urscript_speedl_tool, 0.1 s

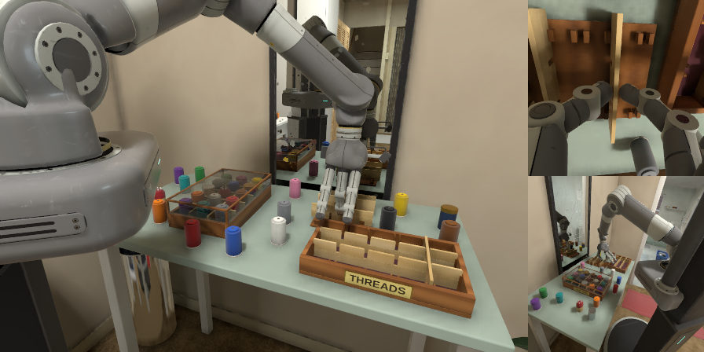R 200 324 706, -4 99 -10, -40 -11 -91, 7, tips 0 -16 175, 30 125 157, 0 14 178, -30 122 159. Base. Camera 375, 0 32 95, 100 1 0

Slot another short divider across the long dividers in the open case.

speedl(in_tool([0.000, 0.000, 0.000, 0.00, 0.00, 0.00]), a=5)
rq_move(255)
set_thumb([0.000, 0.022, 0.000])
set_index([0.000, 0.000, 0.000])
set_middle([0.000, -0.024, 0.001])
set_ring([0.000, 0.000, 0.000])
set_base([0.000, 0.000, 0.00])
